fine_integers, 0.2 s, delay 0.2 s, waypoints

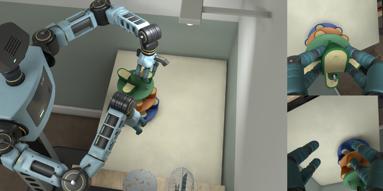R 465 3 259, 6 16 -99, -93 36 0, 55, tips 19 -36 131, 19 36 131, -19 36 131, -19 -36 131. L 486 222 298, -7 -18 -98, -34 -92 19, 29, tips 18 23 129, 19 -23 130, -19 -27 131, -19 26 131. Base. Camera 671 -664 1537, -12 53 -84, 99 16 -4
46457,268,25887,-16999,24694,1420,5494,1916,-3552,13074,1857,3562,13119,-1857,3632,13095,-1857,-3631,13119,48642,22158,29849,29073,-5272,-512,2900,1843,2265,12934,1857,-2255,13033,-1857,-2748,13128,-1857,2552,13054,0,0,0

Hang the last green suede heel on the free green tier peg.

46432,260,25894,-16999,24693,1420,5554,1912,-3536,13057,1857,3647,13073,-1857,3595,13093,-1857,-3640,13112,48573,22066,28701,29072,-5208,-493,1423,1894,-157,11940,1857,1537,10896,-1857,1645,10636,-1857,-1500,10876,-14,24,4
